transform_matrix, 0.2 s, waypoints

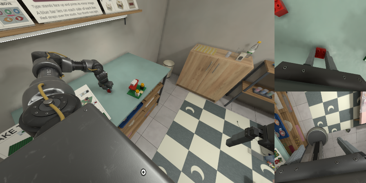R 346 -154 350, 0 0 -100, 0 -100 0, 110. L 398 648 21, 19 10 -98, 49 -87 0, 31. Base. Head 40 47. Camera 111 75 647, 52 43 -74, 64 -77 1
right matrix: 1.000 0.000 0.002 0.346 0.000 -1.000 -0.001 -0.154 0.002 0.001 -1.000 0.350; gripper: 0.110
left matrix: 0.850 0.492 0.186 0.398 0.481 -0.870 0.103 0.648 0.212 0.001 -0.977 0.021; gripper: 0.031
base: 0.000 0.000 0.000
head: 0.698 0.819

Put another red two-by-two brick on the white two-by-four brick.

right matrix: 1.000 0.001 0.002 0.346 0.001 -1.000 -0.001 -0.154 0.002 0.001 -1.000 0.350
left matrix: 0.850 0.493 0.185 0.397 0.482 -0.870 0.103 0.648 0.212 0.002 -0.977 0.020; gripper: 0.000
